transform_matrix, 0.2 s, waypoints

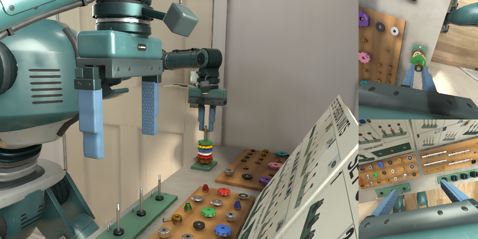R 379 -174 235, 0 0 -100, 0 -100 0, 110. L 291 398 127, -1 -1 -100, -100 0 1, 19. Base. Camera 589 -485 326, -40 90 -19, 91 41 2
right matrix: 1.000 0.000 0.000 0.379 0.000 -1.000 0.001 -0.174 0.000 -0.001 -1.000 0.235; gripper: 0.110
left matrix: -0.004 -1.000 -0.008 0.291 -1.000 0.004 -0.006 0.398 0.006 0.008 -1.000 0.127; gripper: 0.019
base: 0.000 0.000 0.000

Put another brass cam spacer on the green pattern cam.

left matrix: -0.004 -1.000 -0.008 0.291 -1.000 0.004 -0.005 0.398 0.006 0.008 -1.000 0.116; gripper: 0.009
